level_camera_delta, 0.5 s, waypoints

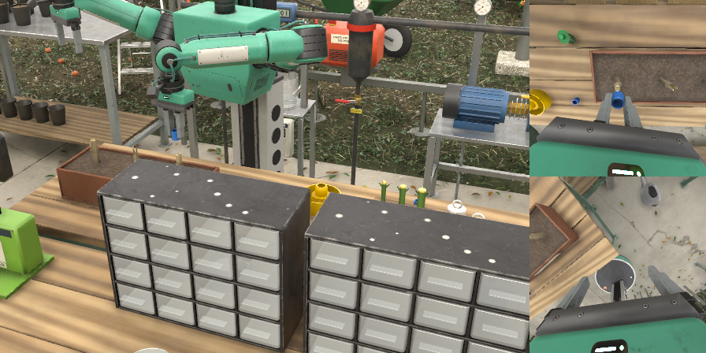R -625 550 1926, 0 100 1, -66 0 75, 110. L -251 677 1523, 0 100 0, -85 1 53, 22. Base. Camera 909, -1 47 88, 100 2 0

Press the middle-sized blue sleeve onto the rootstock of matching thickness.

R500500500500499500500 L502547502500501500479 B500500500
